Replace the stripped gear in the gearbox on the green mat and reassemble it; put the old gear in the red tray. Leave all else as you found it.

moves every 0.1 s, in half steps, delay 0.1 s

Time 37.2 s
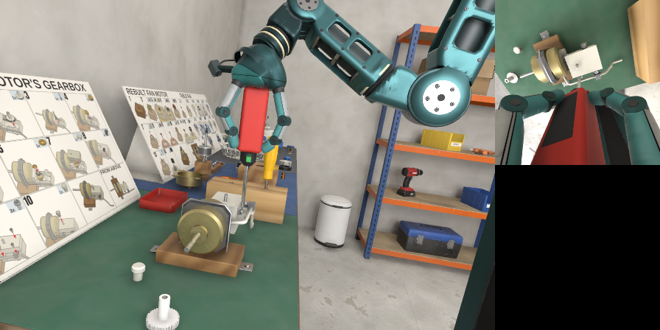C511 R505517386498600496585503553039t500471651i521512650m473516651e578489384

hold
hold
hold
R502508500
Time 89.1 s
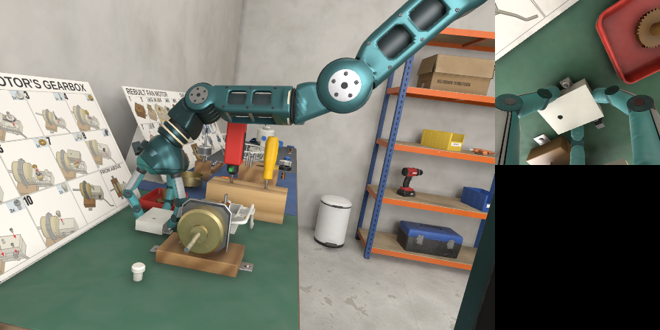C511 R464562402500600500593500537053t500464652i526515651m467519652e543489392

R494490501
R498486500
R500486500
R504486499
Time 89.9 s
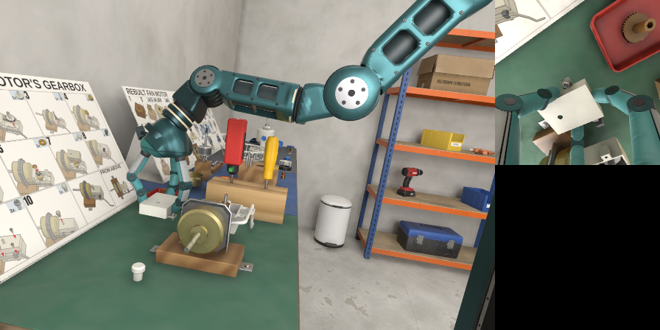C511 R467552401500600500593500537053t500464652i527515651m467519652e547491392

R564412491i481490492m527483487
R573420488i481490492m527483487
R587444485i481491492m527483488
R597470483i481491492m527483488
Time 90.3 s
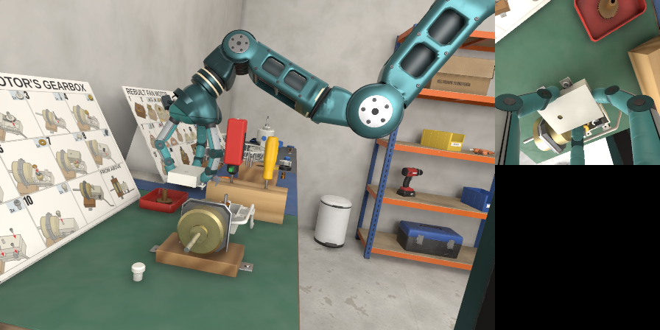C511 R481534399499600500593501537053t500464652i527515651m467519652e557497389

R593502484i481491492m527483488
R575526486i481491492m527482488
R543542492i481491493m527482488
R516546496i481491493m527482488
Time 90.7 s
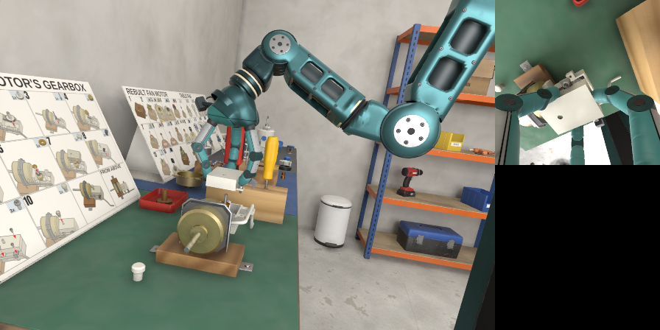C511 R498536396499600500593500537053t500464652i527515651m467519652e571503386

R500532500i481491492m527482487
Ri481491492m527482487
Ri481491492m527482487
Ri481491492m527482487
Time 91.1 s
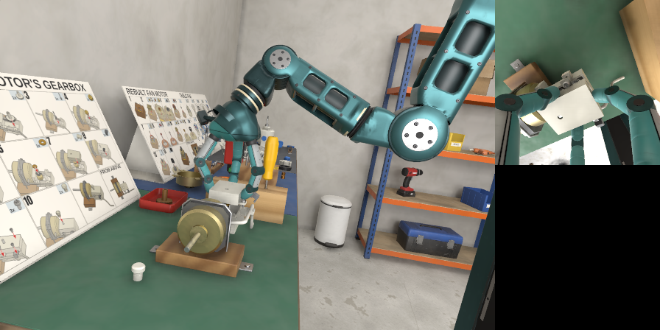C511 R498541396500600500593500537053t500464652i527515651m467519652e575504385

Ri481491492m526482487
Ri481491492m526482487
R500500500i481491492m526482487
R500500500500498500500i481491492m526482487
R500502498i481491493m526481488
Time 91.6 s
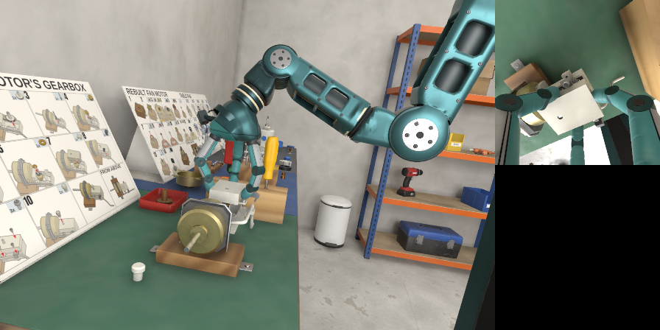C511 R498541395500600500593500537053t500464652i527515651m467519652e575504385

R500504498500498500500i481492493m526481488
R498510499i481492493m526481488
R498512500i481492492m526481487
R500512500i481492492m526481487
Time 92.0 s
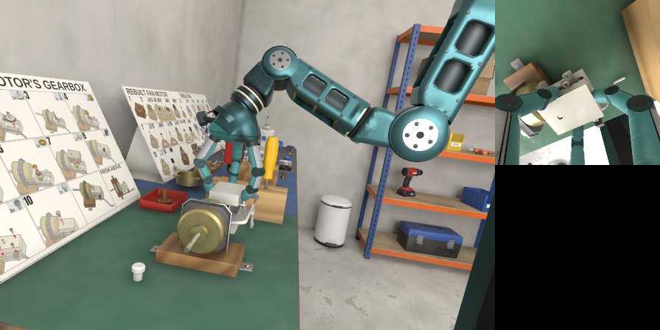C511 R498542395500600500592500538053t500464652i527515651m467519652e575504385

R500510500i481492493m526481488
R500508500i481492493m526481488
R500506500i482492493m527481487
Ri482492493m527481487
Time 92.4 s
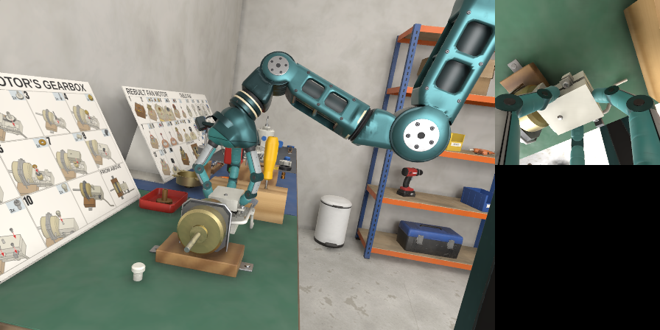C511 R498544395500600500592500538053t500464652i527515651m467519652e575504385

Ri482492493m527481487
Ri482492493m526481488
Ri482492493m526481488
Ri482492493m526481487
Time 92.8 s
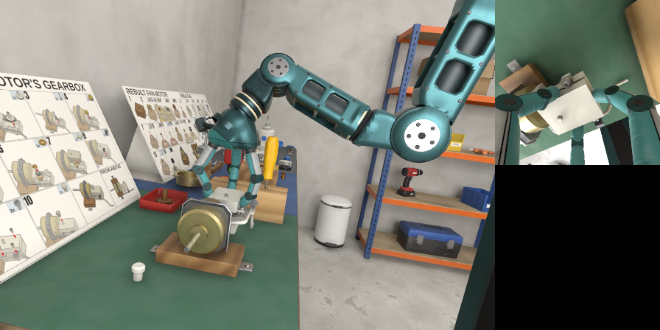C511 R498545395500600500592500538053t500464652i527515651m467519652e576504385

Ri482493493m526481487
R500502500i482493493m526481487
Ri482493493m526481487
R500504500i482493493m526481487
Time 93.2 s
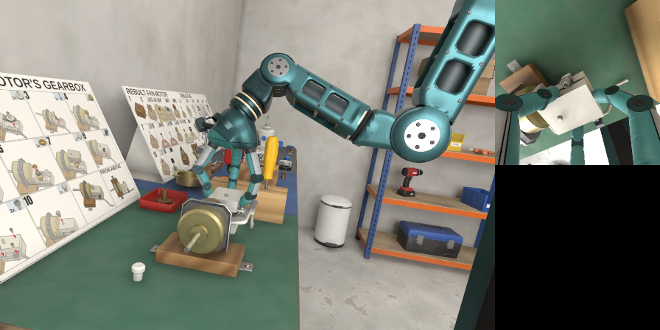C511 R498545395500600500592500538053t500464652i527515651m467519652e576504385

R500504500i482493493m526480487
R500504500t499521492i482493494m526480487
R502504500t499521492i483493494m526480487
R502504500t499521492i483493494m526480487
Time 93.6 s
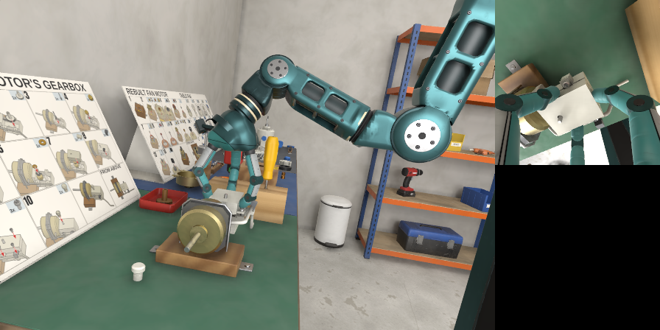C511 R498545395500600500592500538053t500464652i527515651m467519652e576504385

Rt499521492i483493494m526480488
Rt499521492i483493494m526480488
Rt499521492i483493494m526480487
Rt499521492i483493494m526480487
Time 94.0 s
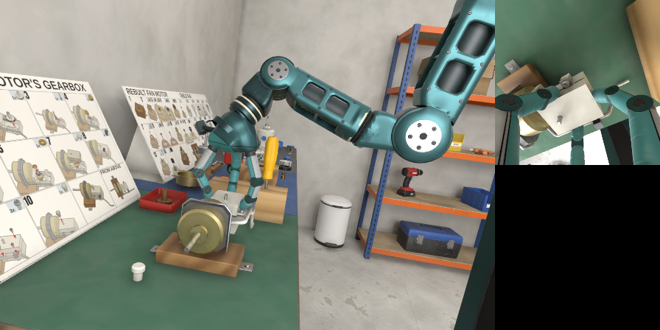C511 R498546395500600500592500538053t500464652i527515651m467519652e576505385

Rt499521492i483493494m526480487
R500502500t499521492i483494494m526480487
R500504500t499521492i483494494m526480487
R500504500t499521492i483494494m526480487
